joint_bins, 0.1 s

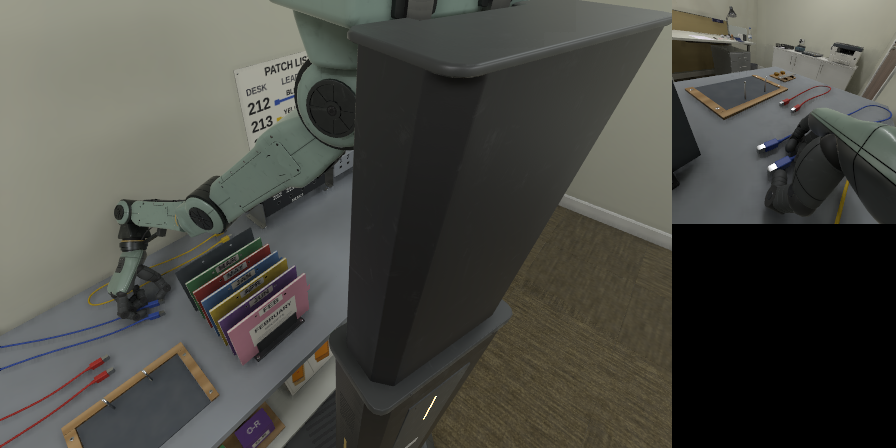R joints -34 42 33 40 -96 -83, 422 396 797, -37 -20 -91, -53 85 3, 20, tips 25 29 128, 23 85 130, 8 52 90, -13 48 80. Torso joints 686. Base. Camera -260 237 1552, 63 -39 -67, -53 -85 0

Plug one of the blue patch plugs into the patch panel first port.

128 128 128 128 128 128 46 129 130 128 128 127 128 128 128 128 128 128 128 128 128 128 128
